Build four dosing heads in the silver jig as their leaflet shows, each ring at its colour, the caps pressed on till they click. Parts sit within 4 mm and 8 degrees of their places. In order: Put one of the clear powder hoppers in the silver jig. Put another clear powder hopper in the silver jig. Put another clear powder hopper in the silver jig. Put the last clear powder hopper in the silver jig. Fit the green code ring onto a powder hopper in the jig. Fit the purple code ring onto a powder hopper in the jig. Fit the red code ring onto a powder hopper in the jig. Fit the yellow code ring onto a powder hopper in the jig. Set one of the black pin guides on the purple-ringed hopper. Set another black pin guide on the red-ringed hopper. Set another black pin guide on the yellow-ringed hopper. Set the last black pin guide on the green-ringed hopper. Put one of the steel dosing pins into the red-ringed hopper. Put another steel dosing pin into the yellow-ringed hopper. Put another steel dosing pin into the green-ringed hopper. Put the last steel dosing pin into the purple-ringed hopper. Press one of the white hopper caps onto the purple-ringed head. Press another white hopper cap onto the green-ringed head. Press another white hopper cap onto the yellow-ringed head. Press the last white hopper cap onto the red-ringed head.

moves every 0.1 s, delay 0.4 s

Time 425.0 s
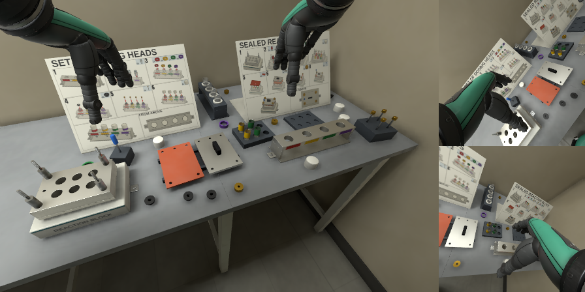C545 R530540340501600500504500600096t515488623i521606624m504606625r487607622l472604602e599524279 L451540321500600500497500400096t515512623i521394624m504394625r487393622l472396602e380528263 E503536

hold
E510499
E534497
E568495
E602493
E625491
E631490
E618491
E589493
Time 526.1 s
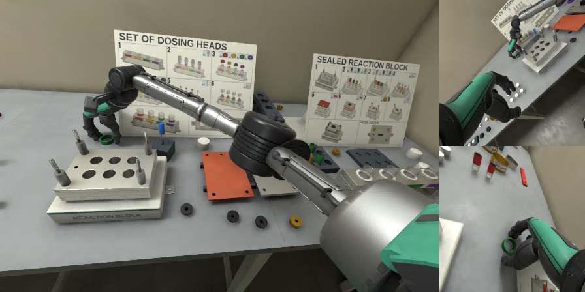C540 R425594358500600500403500525046t515516624i524577625m507578625r490540566l479539559e522551314 L403541260499600500493500400038t515479624i523427626m506427625r490460566l478461560e386531163 E470528

Rt501512497i499496498m499497498
Rr500500497l501500497
Rt501512497i499492498m500493498r500500497
Rr500500497l501501498
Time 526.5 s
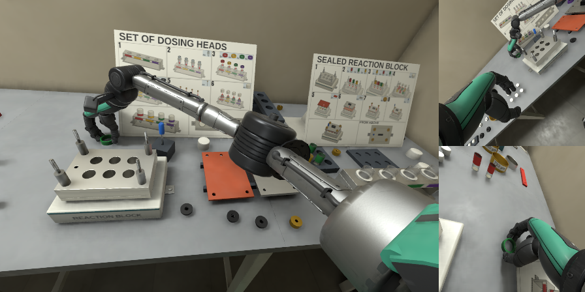C540 R425594358500600500403500525032t515523625i524569626m507570626r490540566l479539559e522551314 L403541260499600500493500400038t515479624i523427626m506427625r490460566l478461560e386531163 E470528

Rt501511498r500500497l500500498
Rr500500497l500500498
R500497500
R500492500t501513497i499494499r500501497l500501498
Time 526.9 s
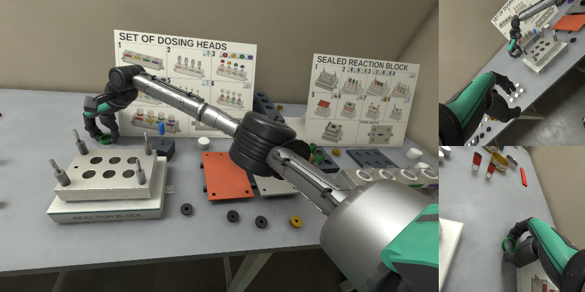C540 R425594358500600500403500525030t515525624i524569625m506569625r490540562l479539556e522551314 L403541260499600500493500400038t515479624i523427626m506427625r490460566l478461560e386531163 E470528

R500485499
R500479499
R501472500500501500500r499501499l500501499
R503466500500503500500
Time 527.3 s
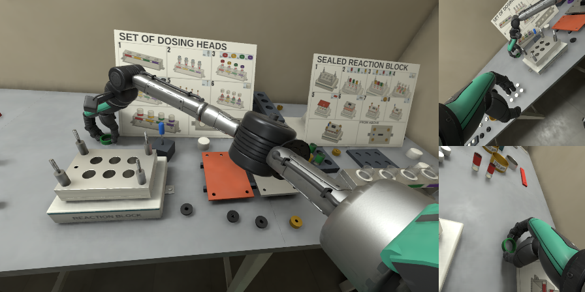C540 R425593358500600500403500525030t515524624i523569625m506569625r490540559l479540554e522550314 L403541260499600500493500400038t515479624i523427626m506427625r490460566l478461560e386531163 E470528

R510460501500506500500
R521457501500509500500t500512497r500501499l500501499
R533459502500511500500
R544468503500511500500e543490511
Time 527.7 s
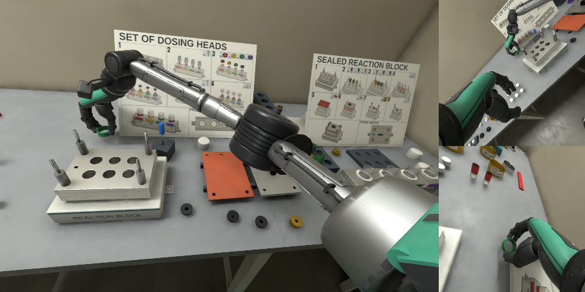C540 R425584357500600500403500526030t515524624i523569625m506569625r490542557l478541552e522547314 L403541260499600500493500400038t515479624i523427626m506427625r490460566l478461560e386531163 E470528

R551479503500511500500
R556488503499511499500
R557495503499511499500
R558499503499511499500
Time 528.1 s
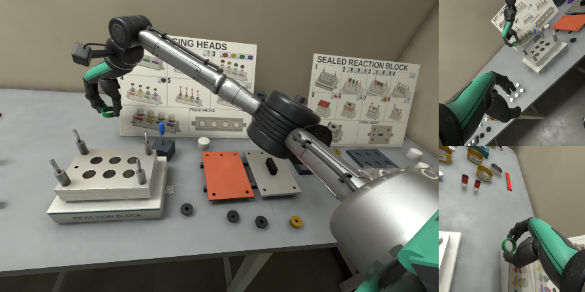C540 R434568358500600501408500538030t515524624i523569625m506569625r490542556l478542551e530542318 L403541260499600500493500400038t515479624i523427626m506427625r490460566l478461560e386531163 E470528

R558501502499511500500
R558501500499511500500e552500491
R558501499499511499500e551497487
R558501498499511499500
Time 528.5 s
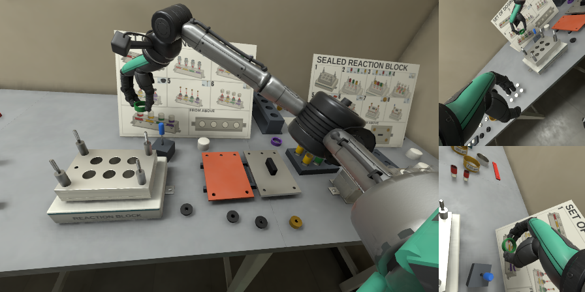C540 R456563359500600501414499552030t515524624i523569625m506569625r490542556l478542551e550542320 L403541260499600500493500400038t515479624i523427626m506427625r490460566l478461560e386531163 E470528

R558501498499511499500
R558502497500512500500
R557502496500512500500
R557501495499511499500
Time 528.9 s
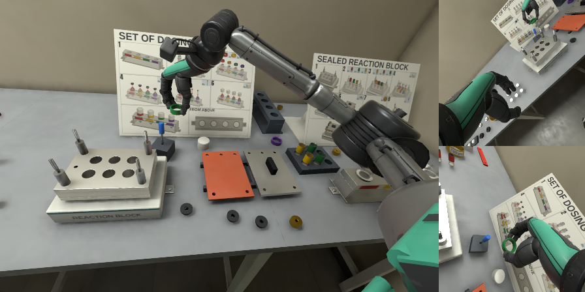C540 R479564359500600501424500564030t515524624i523569625m506569625r490542556l478542551e571542317 L403541260499600500493500400038t515479624i523427626m506427625r490460566l478461560e386531163 E470528

R557501495499511499500
R557501494499511499500
R558501493499511500500
R557500493499511500500
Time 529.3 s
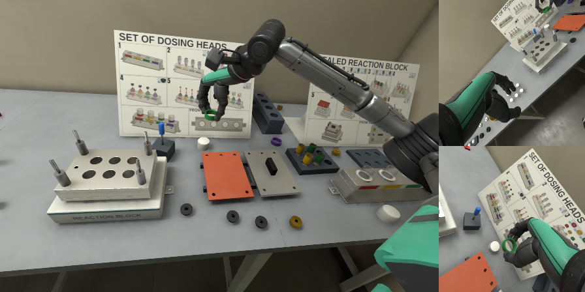C540 R502564358499600501435499576030t515524624i523569625m506569625r490542556l478542551e591541308 L403541260499600500493500400038t515479624i523427626m506427625r490460566l478461560e386531163 E470528

R557500493500511500500
R556500492500511499500e524483453
R557500491500511499500e519485453
R556501491499511500500e515488454
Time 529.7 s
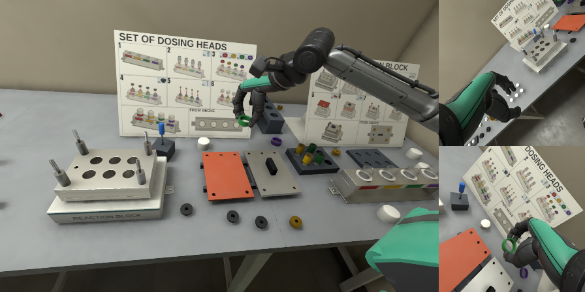C540 R525565356500600500448500585030t515524624i523569625m506569625r490542556l478542551e607535293 L403541260499600500493500400038t515479624i523427626m506427625r490460566l478461560e386531163 E470528

R557500491499511500500e512488454
R556501490499511500500e508490456
R556500489500511500500e505492457
R556501488500511499500e503494459
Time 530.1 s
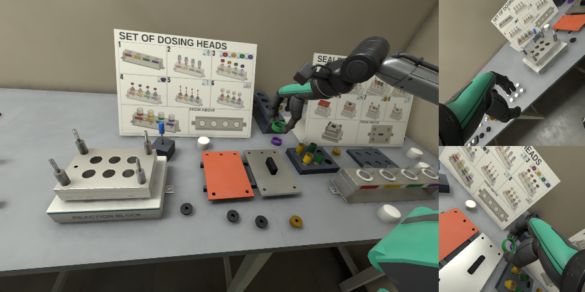C540 R548565353500600501462500592030t515524624i523569625m506569625r490542556l478542551e617527273 L403541260499600500493500400038t515479624i523427626m506427625r490460566l478461560e386531163 E470528

R556500488500511499500e501496462
R556500487500512499500
R556500487500512500500
R555500486500511500500
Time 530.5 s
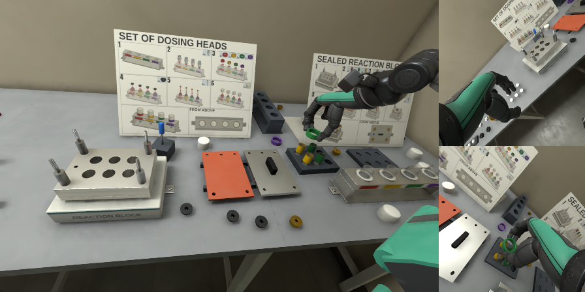C540 R571565349500600500476500597030t515524624i523569625m506569625r490542556l478542551e621523255 L403541260499600500493500400038t515479624i523427626m506427625r490460566l478461560e386531163 E470528

R555501485499511500500
R555501485499511500500
R555501485500511499500
R554503485500511499500
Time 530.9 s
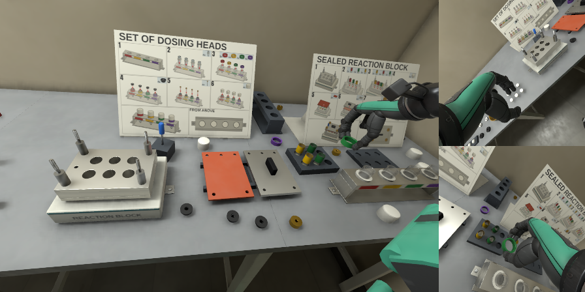C540 R593565344500600501492499600030t515524624i523569625m506569625r490542556l478542551e621522240 L403541260499600500493500400038t515479624i523427626m506427625r490460566l478461560e386531163 E470528

R551504486500511500500e497504487
R545505488500512500500e498504491
R535506491500511499500
R523507494500508499500
